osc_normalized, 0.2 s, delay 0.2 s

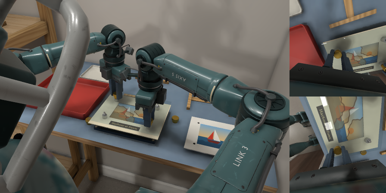R 492 -78 69, 1 -1 -100, 100 -1 1, 24. L 590 74 67, -1 -1 -100, -47 -88 1, 23. Base. Camera -51 -235 546, 78 25 -57, 32 -95 2

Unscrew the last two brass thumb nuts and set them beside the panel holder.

[-0.003, -0.004, 0.001, -0.006, 0.002, 0.713, 0.73, 0.000, -0.003, -0.006, 0.010, 0.012, 0.708, 0.73, 0.000, 0.000, 0.000]
